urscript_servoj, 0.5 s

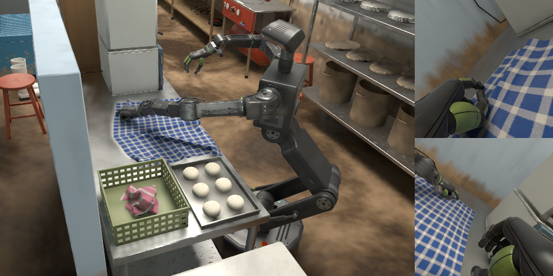R joints 101 58 -93 108 79 -45 23, 544 -174 988, 22 15 -96, 81 53 27, 32, tips 15 24 124, 21 70 125, 4 70 125, -13 70 122, -28 72 109. L joints 81 20 -108 48 35 -26 75, 759 181 785, 37 -1 -93, -93 2 -37, 0, tips 33 -78 94, 28 -111 121, 6 -40 63, -10 -38 59, -22 -37 54. Torso joints 332. Camera -194 1588 1804, 28 -79 -55, -93 -37 7
servoj([1.7639, 1.0204, -1.6197, 1.8816, 1.3857, -0.7798, 0.4053]) # right
rq_move(171) # right
set_thumb([0.015, 0.024, 0.124]) # right
set_index([0.021, 0.070, 0.125]) # right
set_middle([0.004, 0.070, 0.125]) # right
set_ring([-0.013, 0.070, 0.122]) # right
set_little([-0.028, 0.072, 0.109]) # right
servoj([1.4075, 0.3544, -1.8831, 0.8458, 0.6178, -0.4504, 1.3007]) # left
rq_move(255) # left
set_thumb([0.033, -0.078, 0.094]) # left
set_index([0.028, -0.111, 0.121]) # left
set_middle([0.006, -0.040, 0.063]) # left
set_ring([-0.010, -0.038, 0.059]) # left
set_little([-0.022, -0.037, 0.054]) # left
set_torso([0.332])

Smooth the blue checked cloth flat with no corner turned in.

servoj([1.7608, 1.0143, -1.6207, 1.8698, 1.3908, -0.7777, 0.3981]) # right
set_index([0.021, 0.071, 0.126]) # right
set_ring([-0.013, 0.071, 0.122]) # right
servoj([1.3946, 0.3359, -1.8948, 0.8077, 0.6460, -0.4337, 1.2792]) # left
set_thumb([0.033, -0.078, 0.095]) # left
set_index([0.029, -0.108, 0.122]) # left
set_middle([0.006, -0.040, 0.064]) # left
set_ring([-0.010, -0.037, 0.058]) # left
